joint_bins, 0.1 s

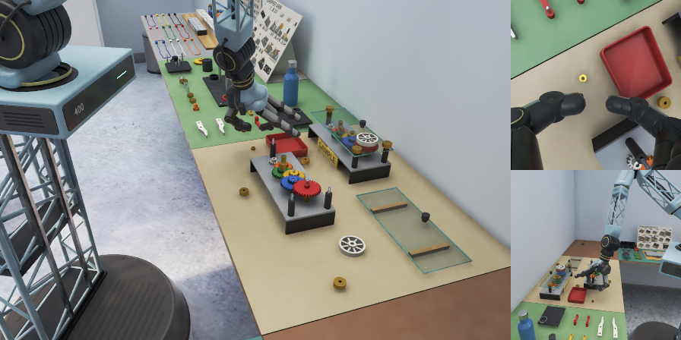R joints 2 47 35 134 43 -14 -20, 484 314 86, 14 34 -93, 99 -7 12, 23, tips 0 -25 158, 30 124 157, 0 22 160, -30 125 157. Torso joints 559. Base. Camera 669 -787 666, -14 83 -54, 99 17 0

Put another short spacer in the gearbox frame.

124 135 127 128 117 117 145 39 128 128 128 128 128 128 128 128 128 128 128 128 128 128 128 128
